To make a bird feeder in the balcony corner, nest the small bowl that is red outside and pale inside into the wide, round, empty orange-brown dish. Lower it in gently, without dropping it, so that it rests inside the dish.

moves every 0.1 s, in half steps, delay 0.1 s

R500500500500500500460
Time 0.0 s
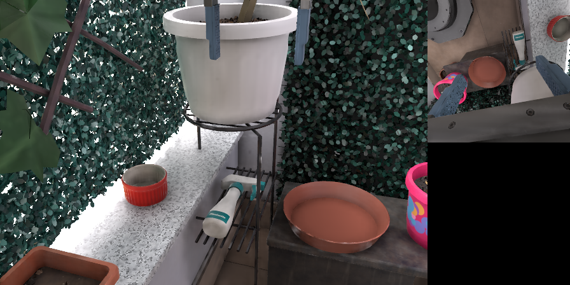C527 R513538387500600500406500533110

R505500503502498500460
R513502507505492503460
R522504511511486506460
R532506515516480510460
R536508514516478512469
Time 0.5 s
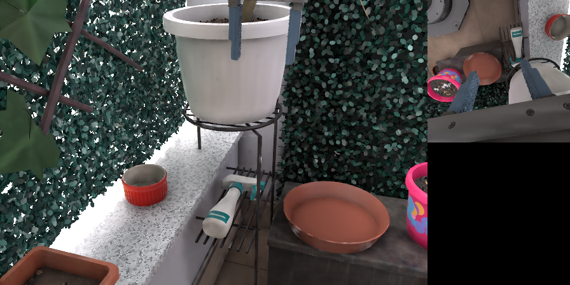C527 R517539389496600506403495525057

R532510513512478513500
R528512512510478512500
R530520513509474514500
R534536511509470516500
R527554508507466516500
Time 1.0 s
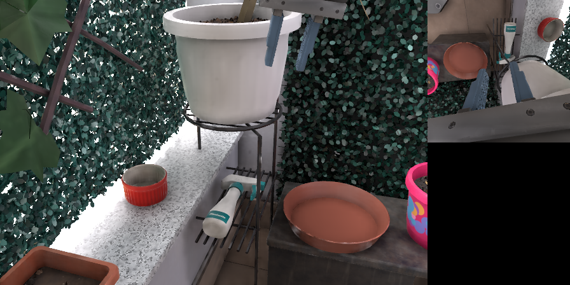C527 R525543392482597513402481502036

R512566503505464513500
R498580500504462509500
R484590497505460505500
R469592493506460501500
R457592491509462498500
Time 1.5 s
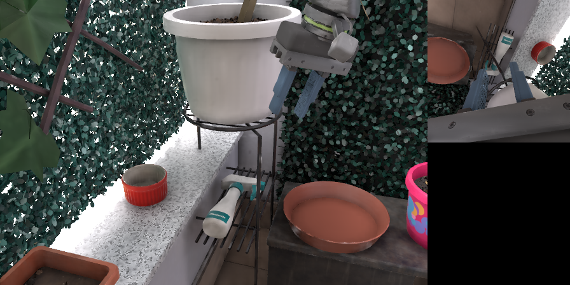C527 R525563392469595509409473467036

R443588488509462496500
R431586487510462494500
R419578489512462492500
R415566488512464492500
R408556492512464492500
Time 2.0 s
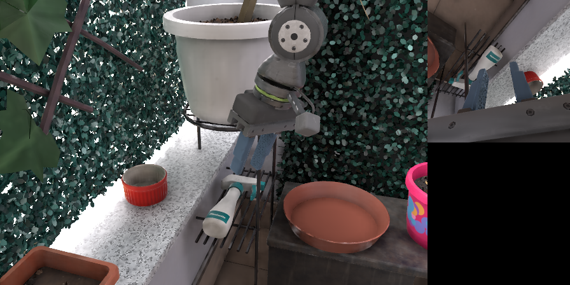C527 R508586389471595507425482436036

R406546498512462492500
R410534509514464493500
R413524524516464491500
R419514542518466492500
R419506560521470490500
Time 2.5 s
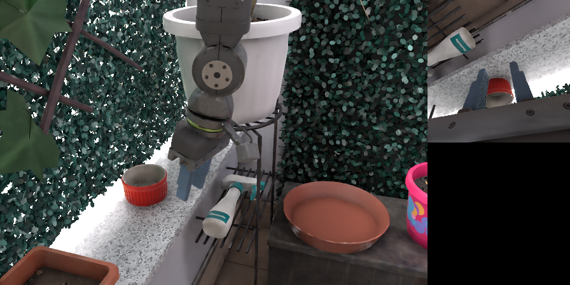C527 R482596393476596511453499412036

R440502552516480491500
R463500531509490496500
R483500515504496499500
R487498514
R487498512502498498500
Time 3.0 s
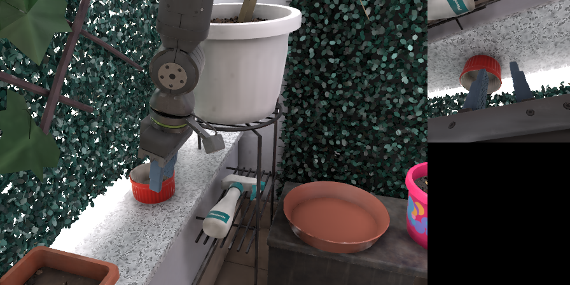C527 R472597401479596517463508408036

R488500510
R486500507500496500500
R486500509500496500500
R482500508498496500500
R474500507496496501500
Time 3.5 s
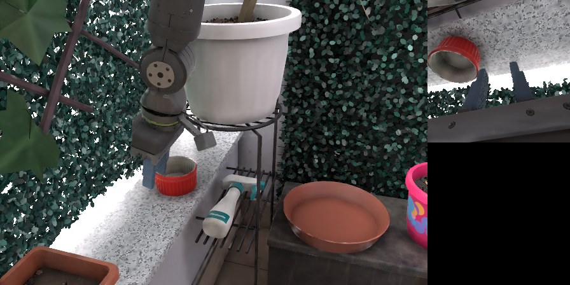C527 R469596403479596518465510407036

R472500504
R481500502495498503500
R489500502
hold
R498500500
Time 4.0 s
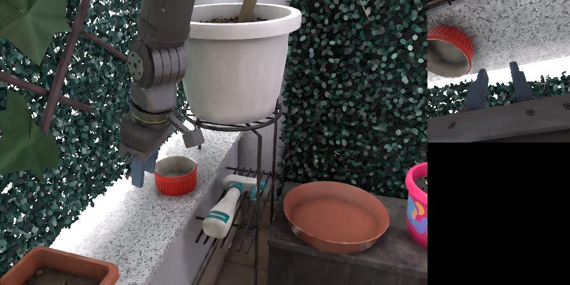C527 R464596404478596515466507406036

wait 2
R500500502500498498500
R501500506501494496500
R503502515502494492500
R507504524504496491500
R512502531504504489500
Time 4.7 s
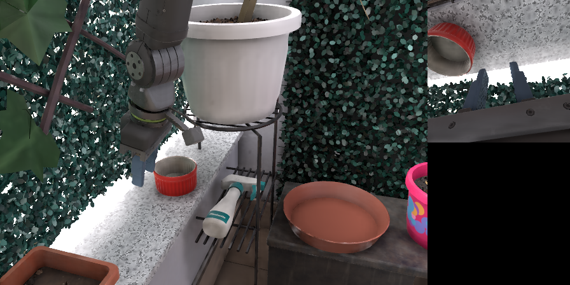C527 R464597406481597515470509405036

R515500536506514489500
R516500532504522493500
R516502522500528498500
R514504513498530502500
R511506506495530503500
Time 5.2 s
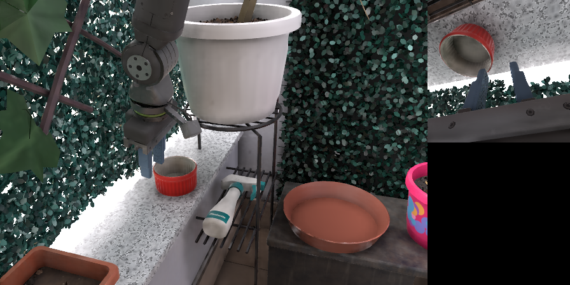C527 R468597413490597520457514411036

R509510504493530503500
R507514506493532503500
R502526509495526503500
R497538512495520503500
R496542509498512502500
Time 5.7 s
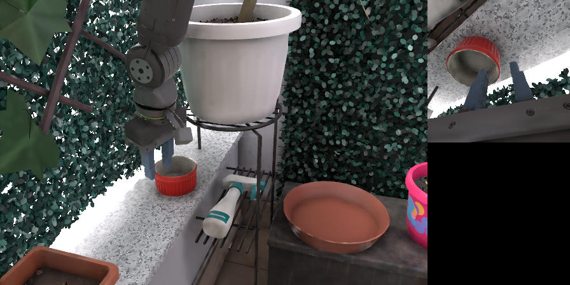C527 R470602416492598517433508426036

R496534507
R497522503500502500500
R500508502
hold
R500500500
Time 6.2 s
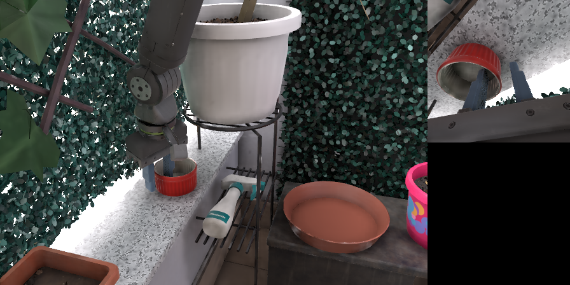C527 R469608417493598517430507429036

R500500500500500500465
hold
hold
hold
hold
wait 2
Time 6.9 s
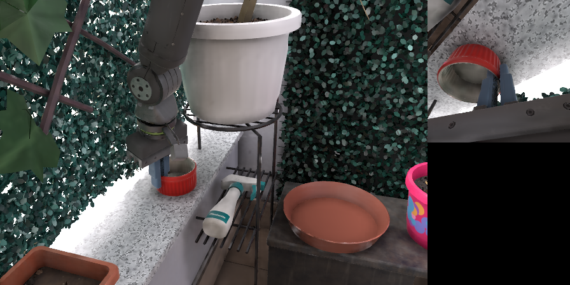C527 R469608417493598517430507429007

R499492496
R497482487
R495472476
R497468467
R497470467
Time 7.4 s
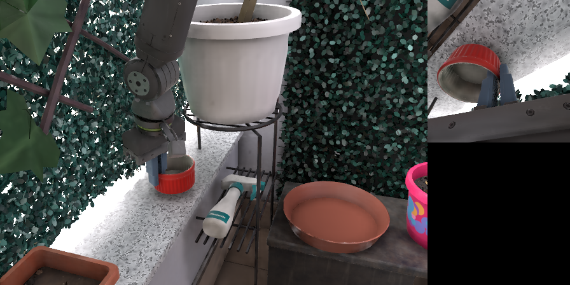C527 R468604413492598517430507429007

R498476471
R498486481
hold
hold
hold
R511500486500496502500
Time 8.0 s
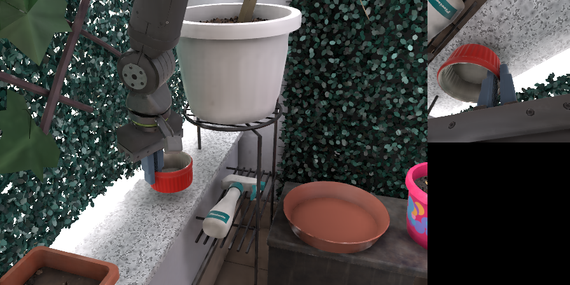C527 R468600408493598517430507429007

R525502471498494502500
R541504452493494503500
R554504440493492505500
R572504430493494505500
R583502428495498503500
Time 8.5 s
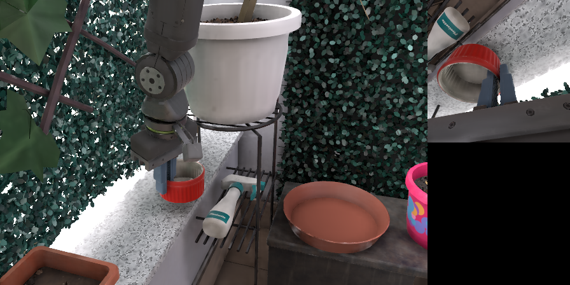C527 R478601397488599512434501425007

R592502436498502502500
R596504445502506500500
R603506459504512499500
R610510473505516497500
R609514497503518495500
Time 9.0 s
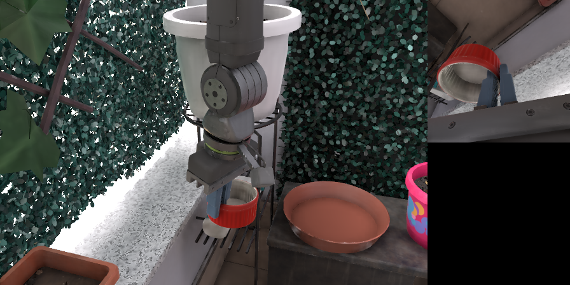C527 R500602383487598512431500428007

R607520517503516495500
R600524538503514497500
R591528552503510497500
R586534566503508497500
R580538575500508498500
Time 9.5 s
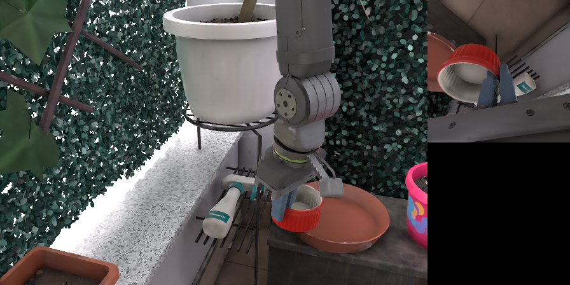C527 R528608389492598516422504438007

R571540577500506498500
R567540580502506498500
R564542581
R559542578503504497500
R550540574
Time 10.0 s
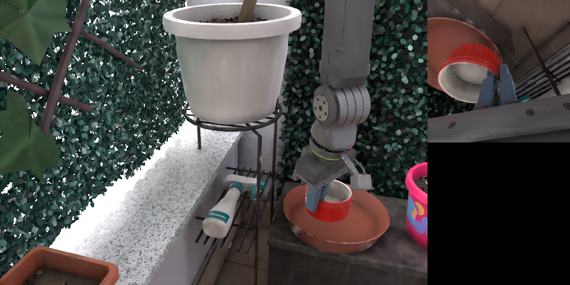C527 R547619409494598517419505442007

R536534561
R522528548
R511522535500502498500
R502512519
hold
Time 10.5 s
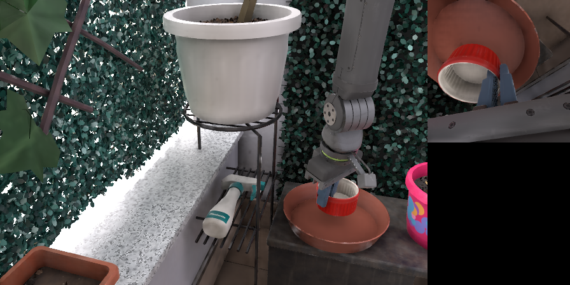C527 R556628424496598518418507443007

R500498500
hold
R500502500
R500516500
R500532500
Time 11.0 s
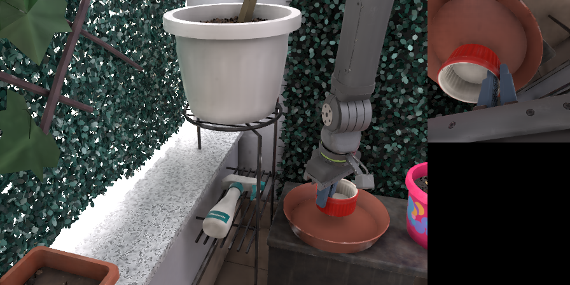C527 R555630425496598518418507444007

R502544498
R502544500
R500534498
R500522500
R500514500
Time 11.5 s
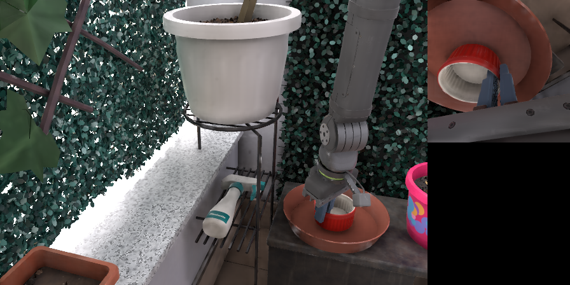C527 R555639425496598518418507444007

R502510498
hold
R502506500
hold
hold
R502506500500500500529
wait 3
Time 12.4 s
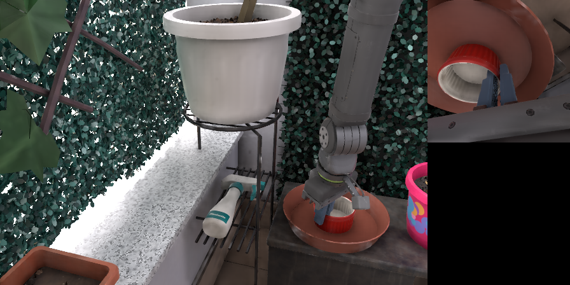C527 R555640425496598518418507444007

hold
hold
hold
hold
R500492498
R501478496
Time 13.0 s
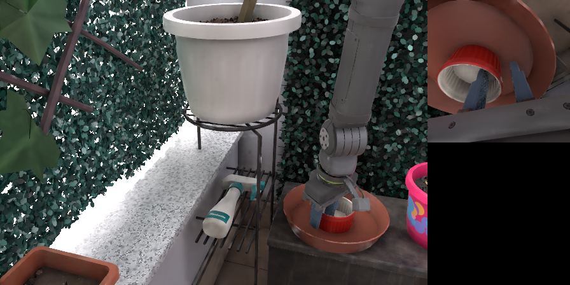C527 R556641425496598518418507444036

R502460492
R503442486
R504426480
R505418477
R506422473
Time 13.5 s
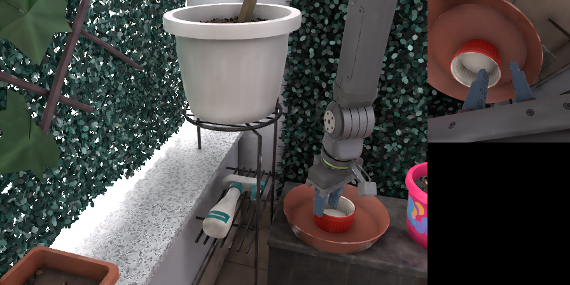C527 R556629422496598518418507444036

R506432471
R506448473
R505464478
R503478486
R502490492
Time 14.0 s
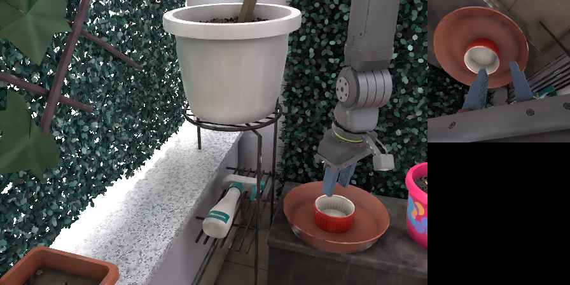C527 R558612415496598518418507444036

hold
hold
hold
hold
hold
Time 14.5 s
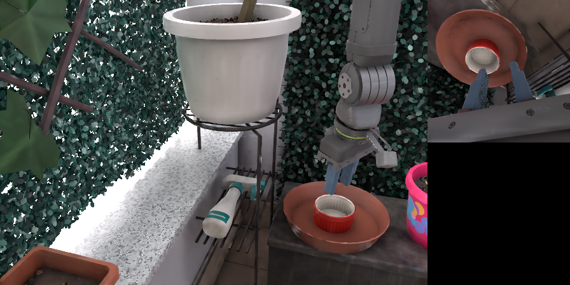C527 R558611414496598518418507444036

hold
hold
hold
hold
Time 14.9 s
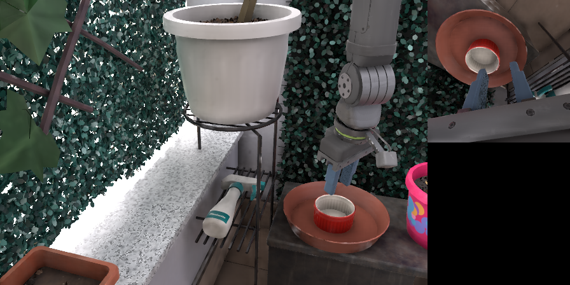C527 R558611414496598518418507444036

hold
hold
hold
hold
hold
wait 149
done
